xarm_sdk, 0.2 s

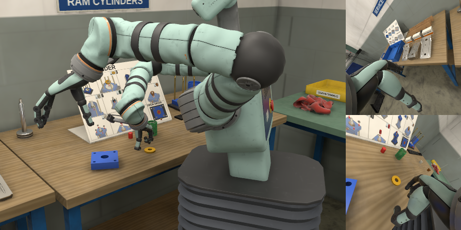R 348 -20 52, 0 -1 -100, -18 -98 1, 32, tips 13 9 91, 13 70 92, 5 37 62. L 328 437 308, 0 0 -100, -94 -35 0, 81, tips 13 10 103, 18 -89 104, 3 -90 105. Base. Camera -110 1047 576, 30 -90 -33, -95 -32 1
right.set_servo_cartesian([347.7, -20.0, 52.0, 179.7, -0.2, -10.3])
right.set_gripper_position(336)
right.move_thumb(12.9, 8.9, 91.5)
right.move_index(12.8, 69.8, 91.9)
right.move_middle(5.2, 36.8, 62.2)
left.set_servo_cartesian([328.3, 437.3, 307.9, -179.9, 0.0, -69.7])
left.set_gripper_position(850)
left.move_thumb(12.7, 10.3, 103.3)
left.move_index(17.8, -89.0, 104.3)
left.move_middle(3.4, -89.5, 105.2)
base.move(0.0, 0.0, 0.0)

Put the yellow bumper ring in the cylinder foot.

right.set_servo_cartesian([349.8, -37.5, 52.2, 179.7, -0.2, -10.3])
right.set_gripper_position(338)
right.move_thumb(12.9, 8.6, 91.5)
right.move_index(12.7, 70.2, 91.6)
right.move_middle(5.2, 36.8, 62.4)
left.set_servo_cartesian([328.1, 437.4, 308.0, -179.9, 0.1, -69.7])
